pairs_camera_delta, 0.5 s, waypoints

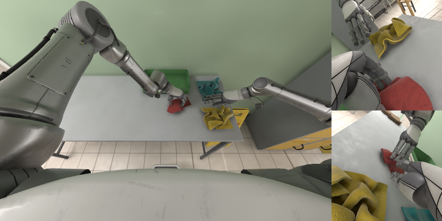R 349 -20 712, -11 52 85, -97 -24 2, 39, tips 30 105 101, 29 155 105, 5 166 110, -19 157 106. L 75 -45 754, 7 54 84, -99 -3 10, 54, tips 13 -14 133, 25 -84 135, 7 -84 135, -12 -83 132. Base. Head 0 57. Camera 1454, 0 -54 -84

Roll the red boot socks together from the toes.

R: position x=+1 y=+0 z=+0 grip=-1 thumb thumb_x=+0 thumb_y=-1 thumb_z=+1 middle middle_x=+0 middle_y=-1 middle_z=+1 ring ring_x=+0 ring_y=+0 ring_z=+0 | L: position x=-31 y=-20 z=-46 rotation rx=+0.0 ry=-15.2 rz=-1.5 grip=-5 thumb thumb_x=+0 thumb_y=-4 thumb_z=+0 index index_x=+0 index_y=+0 index_z=+0 middle middle_x=+0 middle_y=+0 middle_z=+1 ring ring_x=+0 ring_y=-1 ring_z=+0 | base forward=+0 left=+0 turn_left=+0.0 | head pan=+0.1 tilt=+0.0
